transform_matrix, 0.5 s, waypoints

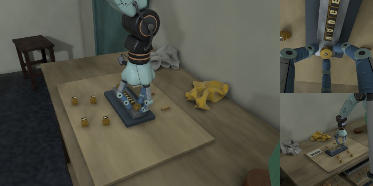R 476 93 64, 1 0 -100, 98 -20 1, 33, tips 0 -25 147, 21 12 147, -21 12 147. Base. Camera 298 -417 449, 29 79 -53, 95 -31 5
matrix: 0.200 0.980 0.013 0.476 0.980 -0.200 0.001 0.093 0.003 0.012 -1.000 0.064; gripper: 0.033; thumb: 0.000 -0.025 0.147; index: 0.021 0.012 0.147; middle: -0.021 0.012 0.147
base: 0.000 0.000 0.000

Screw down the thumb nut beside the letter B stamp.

matrix: -0.110 0.994 0.011 0.476 0.994 0.110 -0.003 0.093 -0.004 0.011 -1.000 0.064; gripper: 0.034; thumb: 0.000 -0.024 0.147; index: 0.022 0.013 0.147; middle: -0.022 0.012 0.147
